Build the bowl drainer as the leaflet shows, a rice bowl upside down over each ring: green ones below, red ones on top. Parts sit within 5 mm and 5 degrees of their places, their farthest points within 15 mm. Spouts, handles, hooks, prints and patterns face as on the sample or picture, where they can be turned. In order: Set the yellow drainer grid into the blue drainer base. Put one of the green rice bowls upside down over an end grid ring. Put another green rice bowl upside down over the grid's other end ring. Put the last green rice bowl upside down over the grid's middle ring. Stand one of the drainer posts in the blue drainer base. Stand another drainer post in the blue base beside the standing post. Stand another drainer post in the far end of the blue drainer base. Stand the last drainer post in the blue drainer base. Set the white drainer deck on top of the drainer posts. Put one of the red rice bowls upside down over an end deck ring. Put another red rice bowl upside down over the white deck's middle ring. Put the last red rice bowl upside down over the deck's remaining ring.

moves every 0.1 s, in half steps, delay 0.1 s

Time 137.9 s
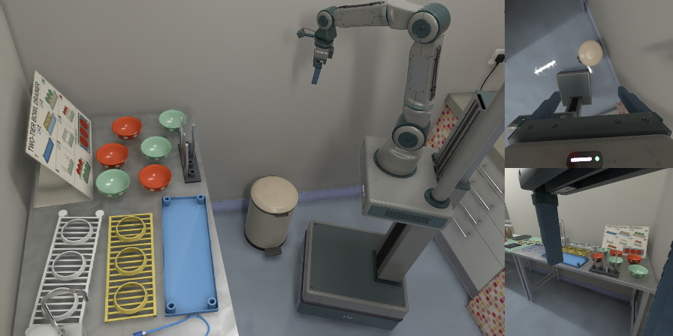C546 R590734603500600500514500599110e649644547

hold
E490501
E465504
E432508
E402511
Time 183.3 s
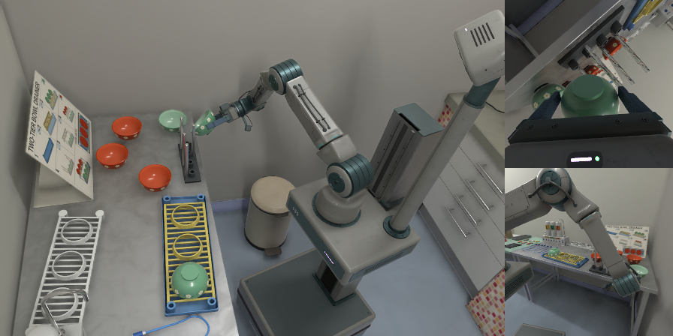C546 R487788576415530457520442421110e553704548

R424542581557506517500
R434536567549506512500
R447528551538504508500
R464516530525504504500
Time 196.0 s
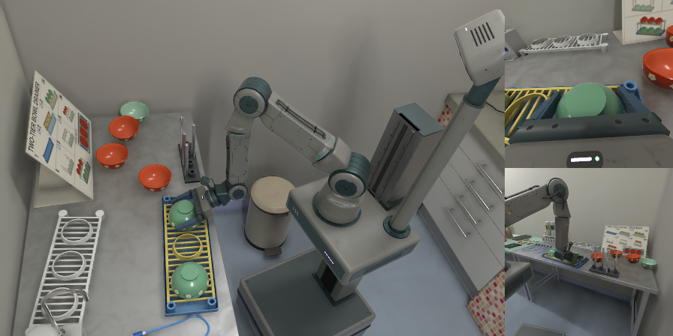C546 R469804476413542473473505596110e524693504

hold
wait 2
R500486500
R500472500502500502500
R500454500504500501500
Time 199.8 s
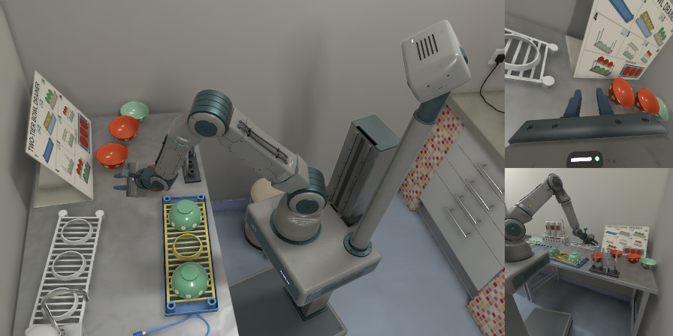C546 R418787494425557533494444583028e496674458

R503496607536494472500
R500496615537492468500
R501496619537490464500
R503496621534488462500
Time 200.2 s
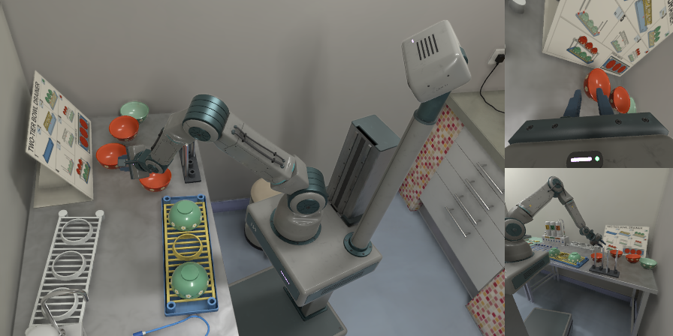C546 R418786515434561544478428566028e493677457

R503498619530486463500
R503498619526484463500
R505500619525482464500
R505500617523480464500
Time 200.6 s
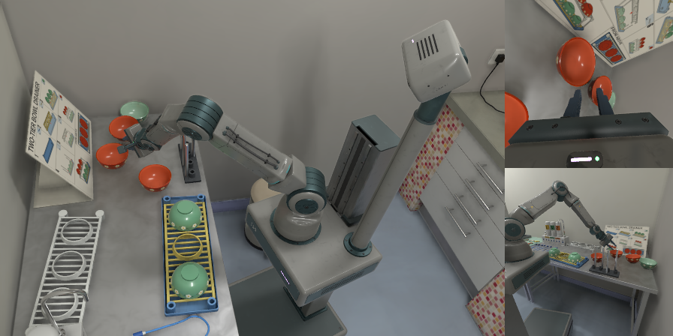C546 R419786544449567554447426542028e489683464

R504502615521476464500
R504504615521474464500
R506504614519472465500
R506506611517470465500
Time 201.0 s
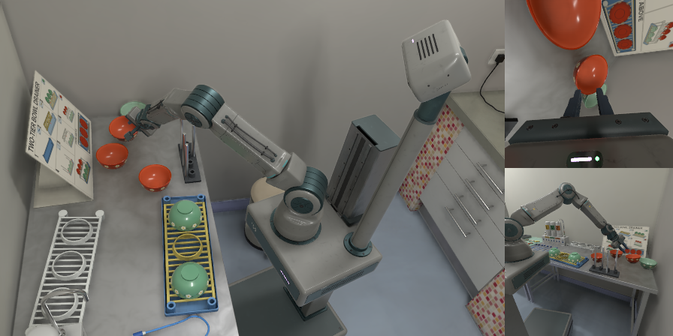C546 R420786570458571556423439519028e490689483

R508506612517468469500
R508508612519464469500e537552603
R508508610520462471500
R507510604518462473500
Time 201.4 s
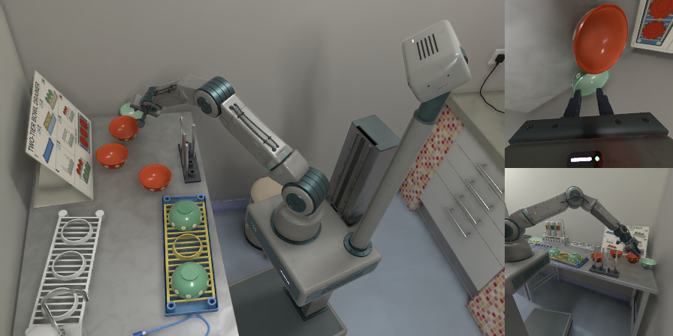C546 R422788594462574556409460491028e497698506

R508508588517468477500
R505506566513476482500
R502502538508484489500
R502502522505492495500
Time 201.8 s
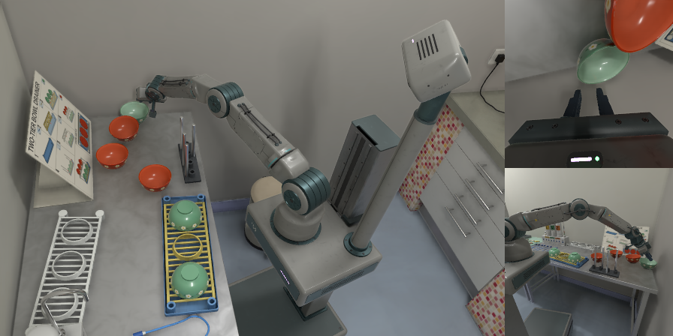C546 R423789611463574556408477468028e505712523

R502500510
hold
hold
hold
hold
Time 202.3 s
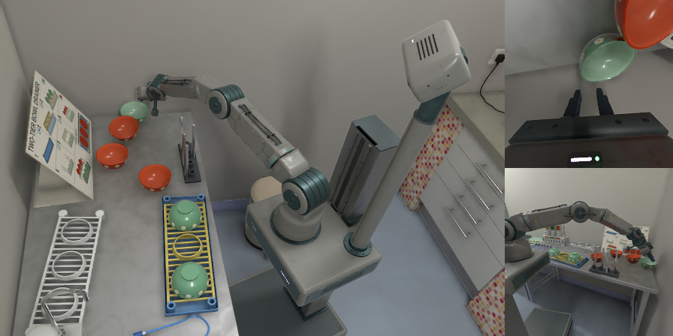C546 R424790613462574556408479466028e506715524

R500512498
R502526498
R502540500
R502544500
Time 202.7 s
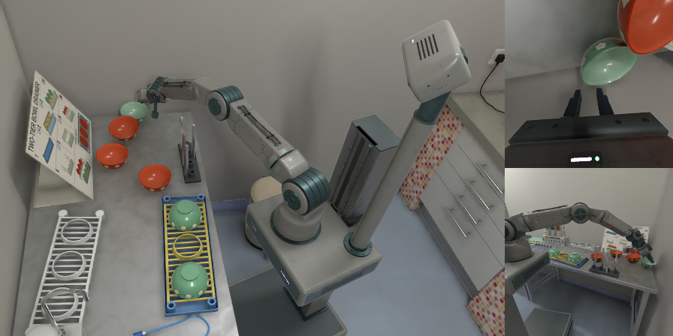C546 R424793613462574556408479466028e506717524

R502542500
R502532500
R500526500
R500522500
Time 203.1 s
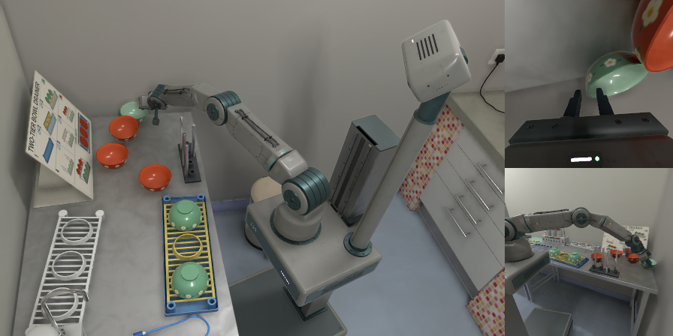C546 R424801613462574556408479466028e504722525

hold
R500504500
hold
R500500500500500500497
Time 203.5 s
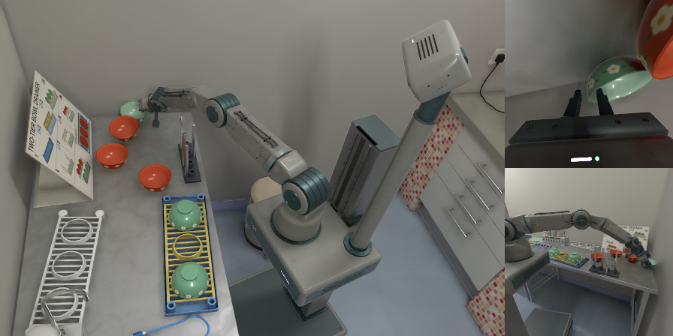C546 R424804613462574556408479466028e504725525

hold
R502498500500500500497
hold
R500500500500500500497
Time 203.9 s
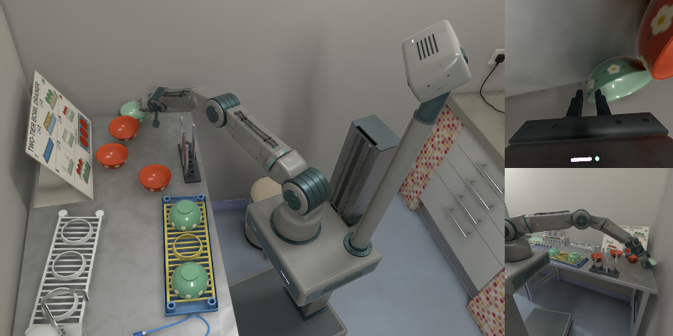C546 R424804613462574556408479466022e504725525

hold
R500500498500500500497
hold
R500498500500500500497
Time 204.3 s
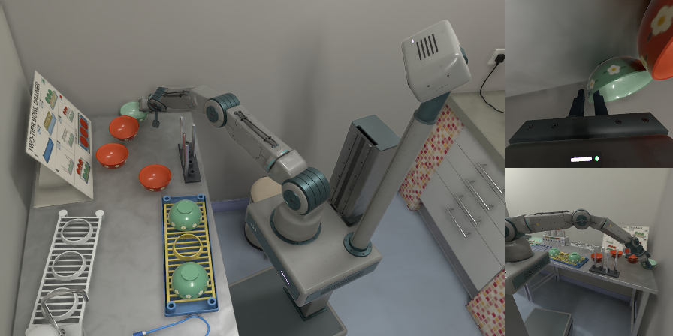C546 R424804613462574556408479466016e504725525

hold
R500500500500500500497
hold
R500500500500500500497
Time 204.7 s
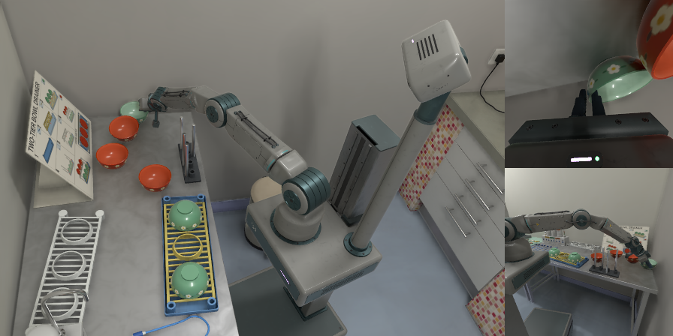C546 R424804613462574556408479466010e504725525

hold
hold
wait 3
R508498501500496500500
R516498501500494500500
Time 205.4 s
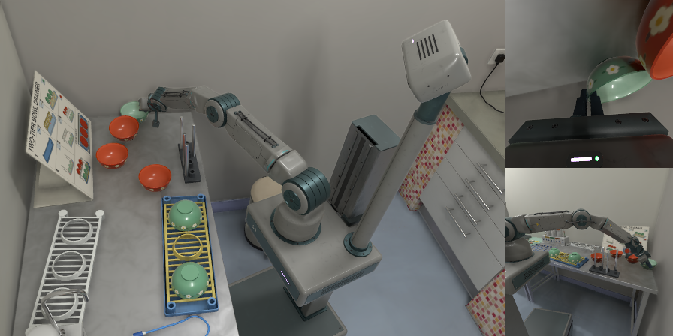C546 R424804613462574556408479466006e504725525

R521496503500494500500
R521496503500492500500
R523496502500486500500
R524496500500482500500
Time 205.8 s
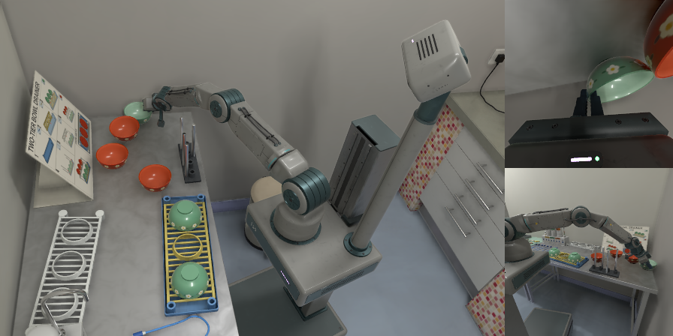C546 R428804614460574554410480461006e508721527

R524496496500478500500
R519496495500474500500
R522498496500472500500
R522498496498470500500
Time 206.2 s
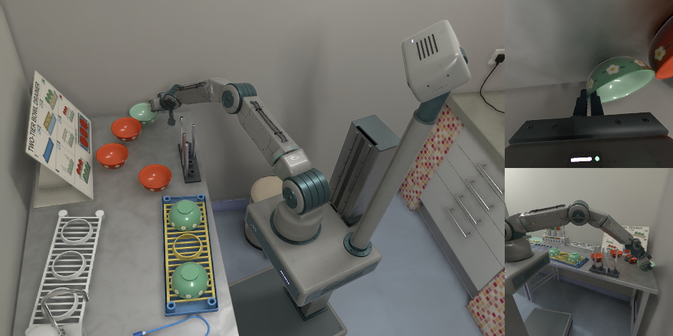C546 R433803613452574547417480447006e518717534

R521498493498470502500
R521498495498470502500
R519500495498472502500e571544535
R513500492498474502500e570566533
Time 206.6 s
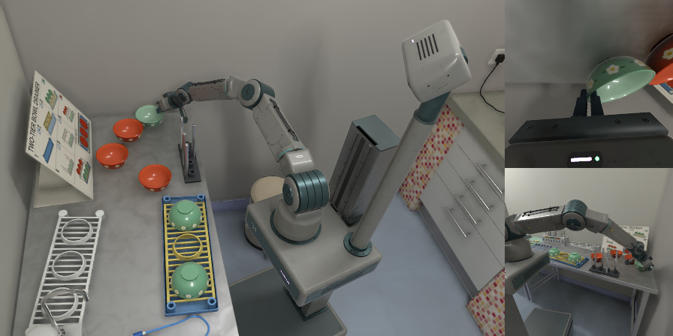C546 R437803612444574537429480432006e533722543

R511500490500478502500
R512496498500486502500
R507494503
R503496504
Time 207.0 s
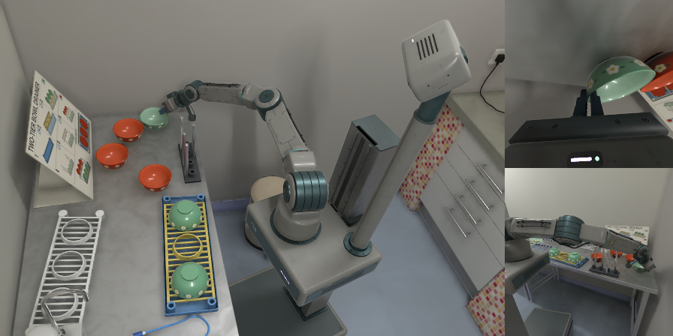C546 R440803611438574526443480420006e546735548

hold
R500498498
Re510536500
hold
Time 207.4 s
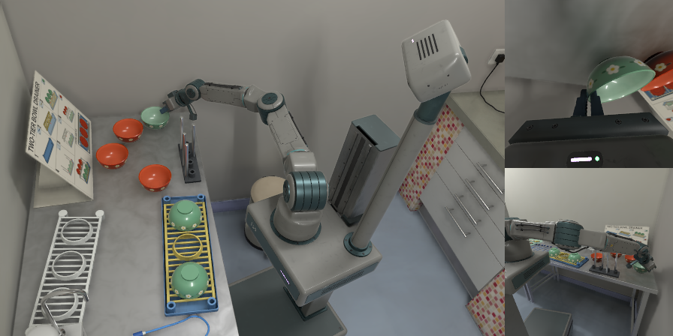C546 R441803612438574525443480420006e547737548

hold
hold
hold
hold
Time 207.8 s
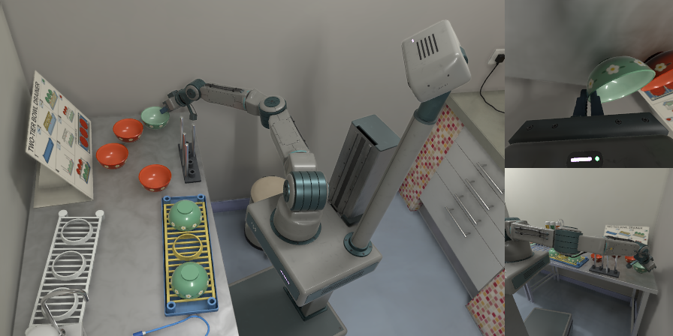C546 R441803612438574525443480420006e548742548

R508498499500504500500
R517498495500508500500
R525498494500510502500
R527502494500512500500
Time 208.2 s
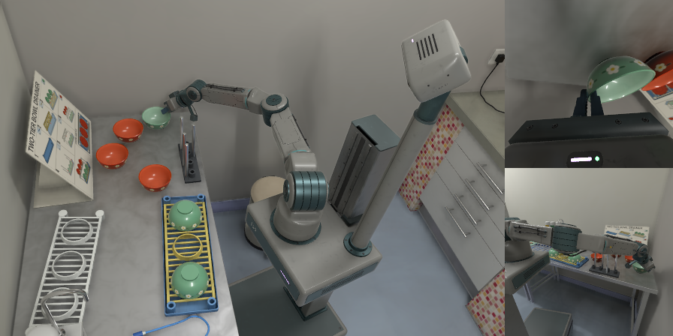C546 R443803611439574528440480423006e550739549

R521504495498510500500
R514506496498506500522
hold
R502500500
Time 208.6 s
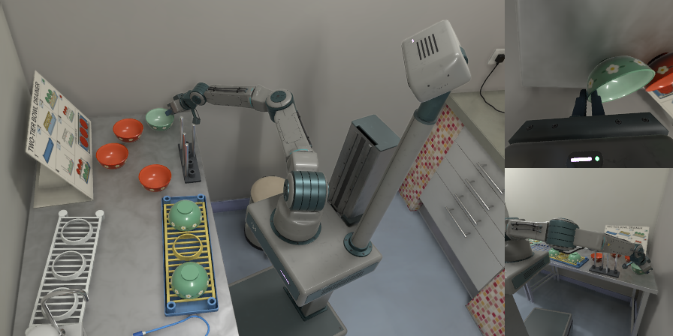C546 R447804611440574532435479427024e555735550

hold
hold
hold
R500488502
R503472504
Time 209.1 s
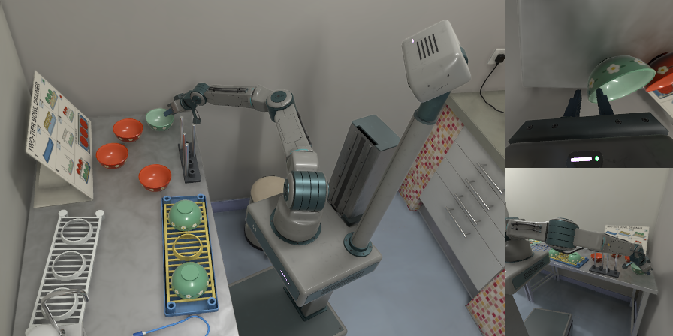C546 R447804611440574531435479427028e555735550

R503456504
R502446500
R496446486
R489452469500500500540
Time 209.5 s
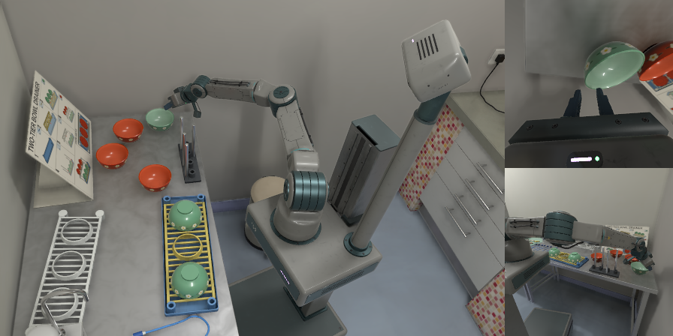C546 R448794611440574531435479427028e556730550

R483460456500500500540e503460495
R482464450500500500540
R485474456500500500540
R489482467500500500527
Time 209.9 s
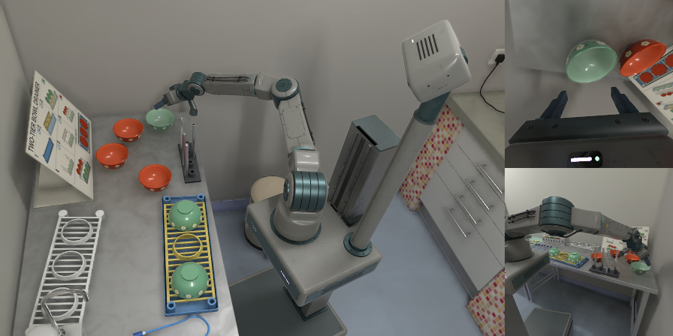C546 R444785602440574532435479427098e557721549

R494492485
hold
hold
hold
B496500500
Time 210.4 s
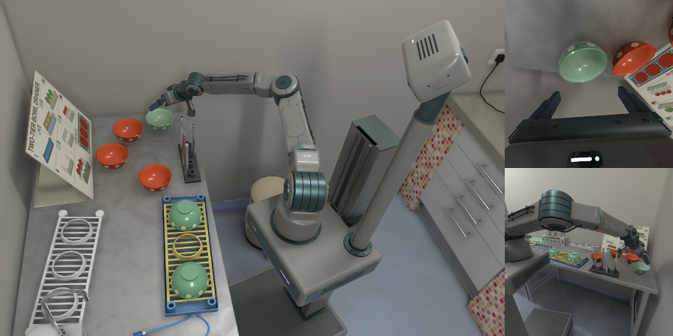C546 R443784599440574532435479427110e556717548

B485500500
B470500500
R506498501 B456500500
B446500500
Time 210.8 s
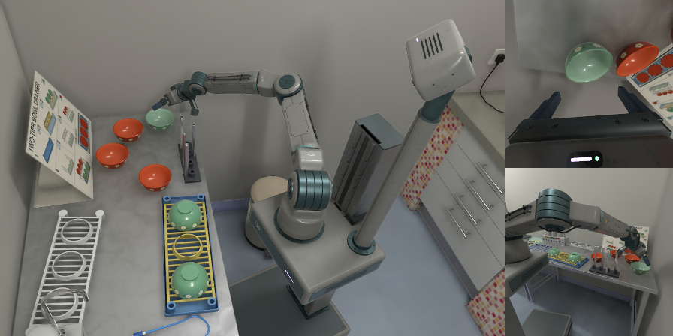C546 R448784601441574532435480427110e561717551

B442500500
B444500501
B450500501
B461500501
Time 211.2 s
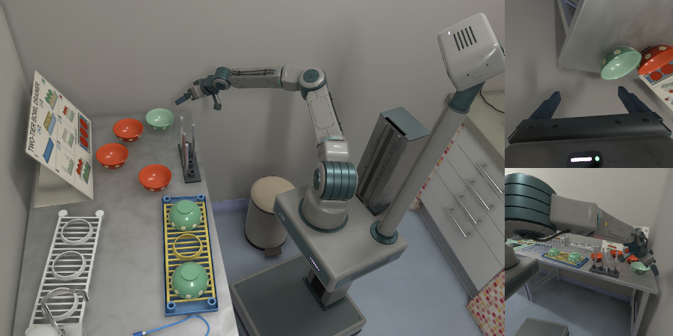C546 R470784613440574532435479427110e583717562

B475500500
hold
hold
B500500500
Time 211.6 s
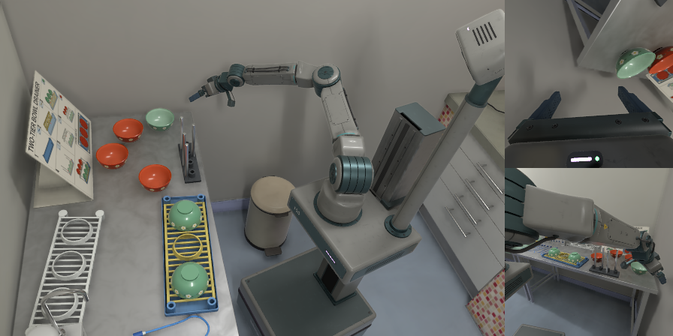C546 R480784618440574531436479426110e593717568

R500500498
R495506497500498502500
R481516485502494502500e485496496
R469528473503490504500e471492495
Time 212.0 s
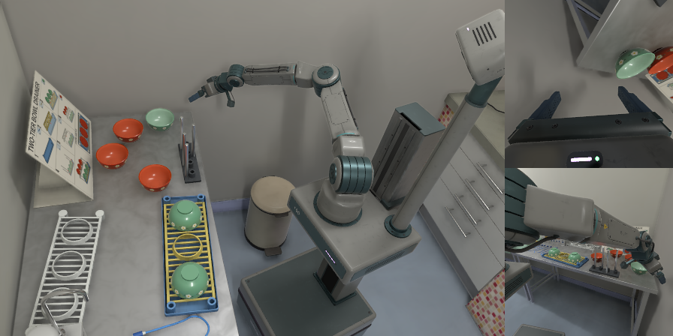C546 R479784618440573531436479426110e593717568

R462532464505486505500e462490492
R459540460505484507500e456488489
R454542455508482509500e447484484
R456542452508480511500e442484481
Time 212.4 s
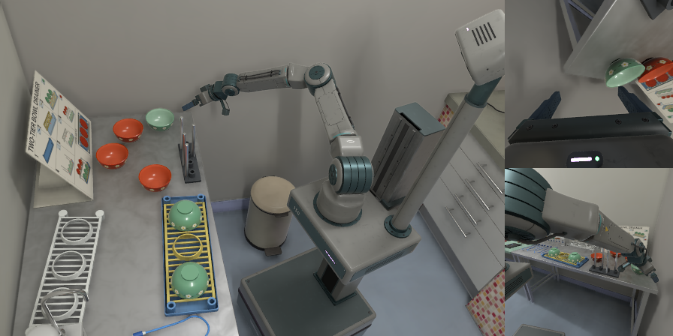C546 R471791611434570527444479420110e585715566

R460536454510478513500e439480475
R467530459512478512500
R472518464512480514500e436476468
R479506473513480516500e438474465
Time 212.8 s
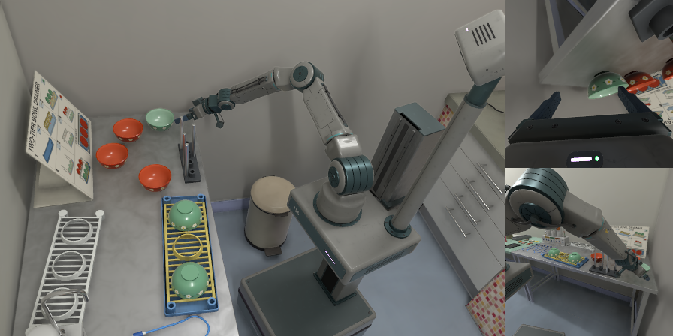C546 R463799602426563522457481412110e572712561

R487494482515482518500e444476464
R496488488517482518500e450480465
R501478494517484516500e452480465
R502468498515486516500e460480468
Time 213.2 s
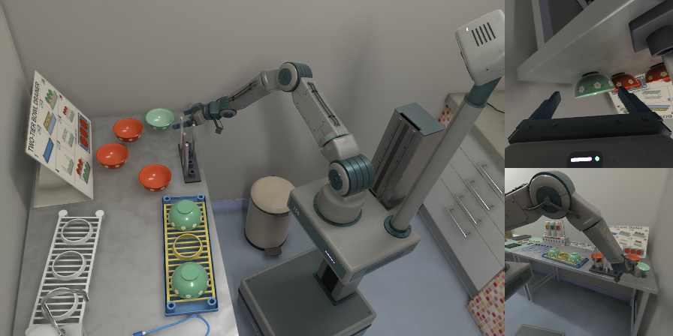C546 R460799597415550516475488404110e560707554

R502462500514486514500e465484471
R504462501512488512500e471484472
R502462500510490513500e476488477
R502470500509492509500e483492484
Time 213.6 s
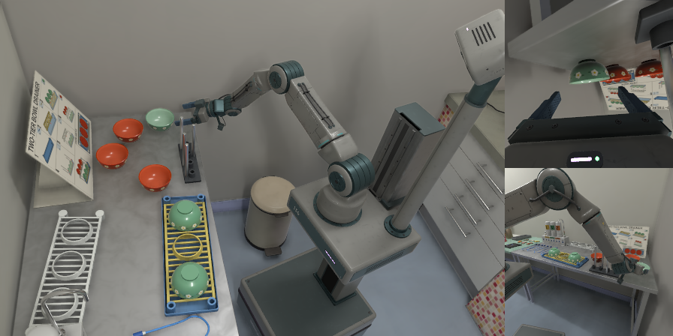C546 R460792597409539512486496401110e552702547

R502480500507496505500e490494489
R502490500503498504500e495498495
hold
hold
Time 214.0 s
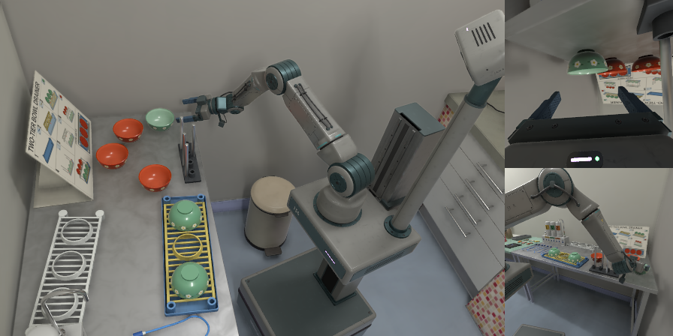C546 R461787596407535510489500401110e550701544

hold
hold
R490514502
R480528501
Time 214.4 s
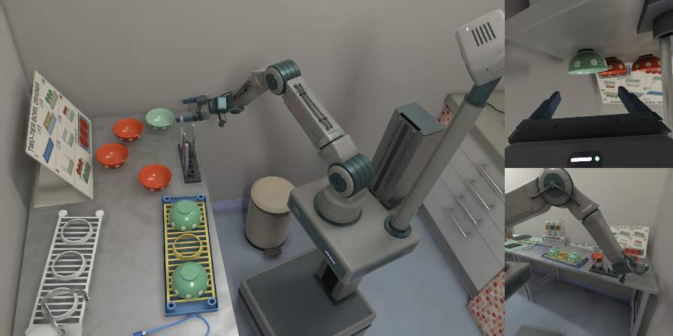C546 R460787597406534510490500401110e550701544

R470544503
R466552503
R462554504
R460550504
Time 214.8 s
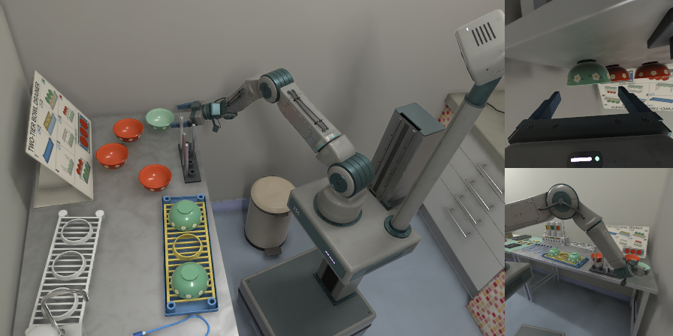C546 R455796597406534509490500401110e546711545

R458544503
R458538503
R460528504
R462518504
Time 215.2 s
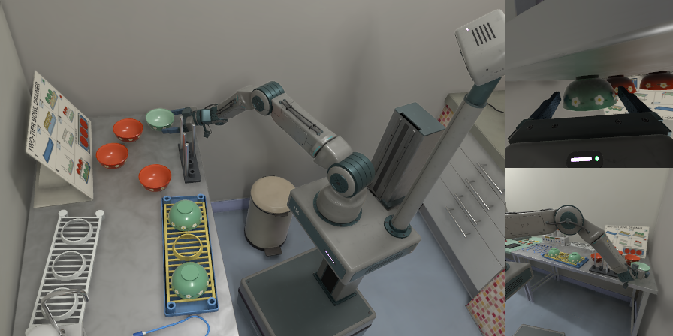C546 R445806598406534509490500401110e541724545

R466510503
R472504502
R484502503
R494500501
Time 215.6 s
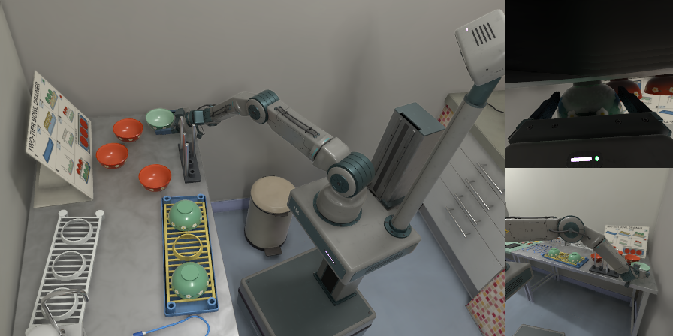C546 R438808599406534510490500401110e539732543

hold
R500498500500500500460
R500498500500500500460
R500498500500500500460
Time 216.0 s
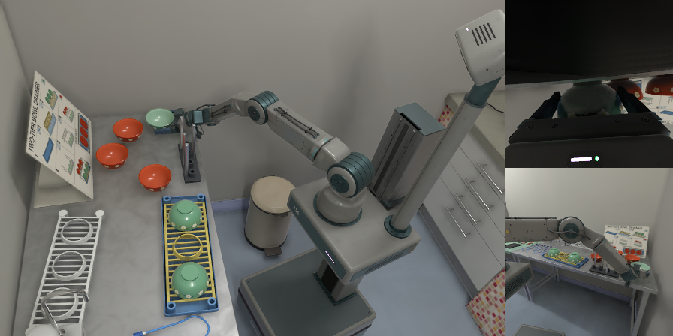C546 R437808599406534510490500401108e538733543

R500500500500500500490
R500500500500500500490
R502500500500500500490
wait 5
R500486500
R500468500
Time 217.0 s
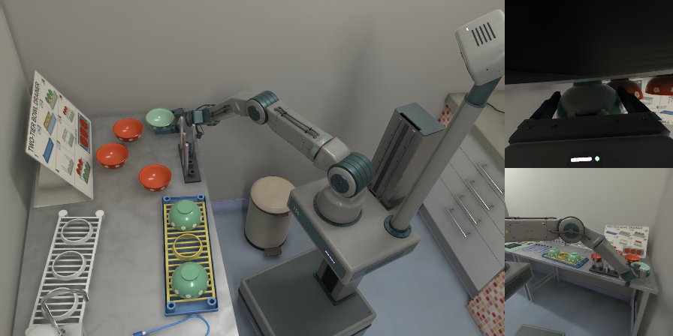C546 R438808599407534510490500401107e538733543

R498442500e506450499
R500424498e508436501
R501418496496500499500
R500418490490500500500
